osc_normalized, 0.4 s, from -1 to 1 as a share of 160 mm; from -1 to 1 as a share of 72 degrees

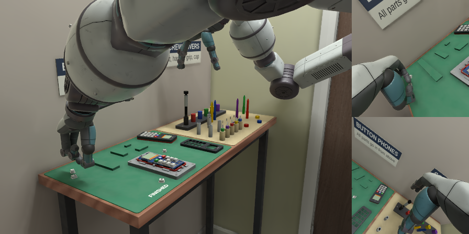R 711 -82 1058, 0 0 -100, 100 0 0, 119, tips 21 -14 152, 30 130 154, 6 130 155. L 804 414 839, -1 -1 -100, -97 25 0, 1, tips 24 -43 133, 27 -73 136, 8 -54 93. Camera 254 901 1146, 47 -84 -25, -87 -49 -1

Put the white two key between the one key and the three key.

[0.000, 0.000, 0.000, 0.000, 0.000, 0.000, -1.00, 0.000, 0.000, 0.000, 0.000, 0.000, 0.000, 0.000, 0.000, 0.000, 0.086, 0.089, -0.059, -0.002, 0.004, 0.079, 1.00, 0.000, 0.000, 0.000, 0.000, 0.000, 0.000, 0.000, 0.000, 0.000]
